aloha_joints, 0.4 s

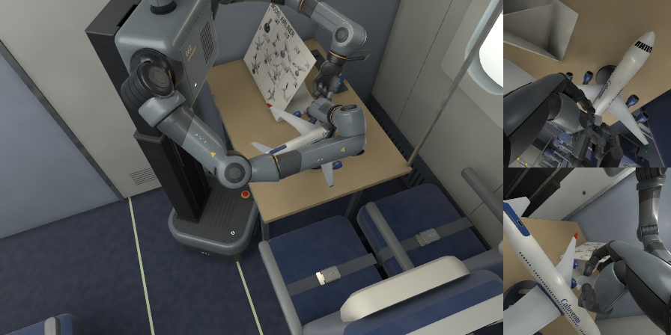R joints 45 23 -38 67 -84 93 66, 487 33 1058, 3 38 -92, -81 55 20, 5, tips 17 29 108, 25 58 109, 6 45 65, -13 42 58. L joints 43 58 -48 91 -77 82 -36, 496 84 1084, 5 -89 -45, 48 -38 79, 0, tips 16 -38 123, 24 -51 124, 6 -44 64, -13 -41 58. Torso joints 812. Base. Camera 530 -736 1939, -20 51 -84, 96 27 -6
[0.752, 1.007, -0.839, 1.589, -1.344, 1.437, -0.627, 0.00, 0.016, -0.038, 0.123, 0.024, -0.051, 0.124, 0.006, -0.044, 0.064, -0.013, -0.041, 0.058, 0.777, 0.405, -0.659, 1.178, -1.459, 1.627, 1.146, 0.06, 0.017, 0.029, 0.108, 0.025, 0.058, 0.109, 0.006, 0.045, 0.065, -0.013, 0.042, 0.058, 0.812, 0.000, 0.000, 0.000]

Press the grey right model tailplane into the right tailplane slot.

[0.752, 1.007, -0.839, 1.589, -1.344, 1.437, -0.627, 0.00, 0.018, -0.050, 0.119, 0.023, -0.040, 0.119, 0.006, -0.045, 0.064, -0.013, -0.041, 0.058, 0.777, 0.405, -0.659, 1.177, -1.459, 1.627, 1.146, 0.08, 0.017, 0.027, 0.108, 0.025, 0.060, 0.109, 0.006, 0.045, 0.065, -0.013, 0.043, 0.058, 0.812, 0.000, 0.000, 0.000]
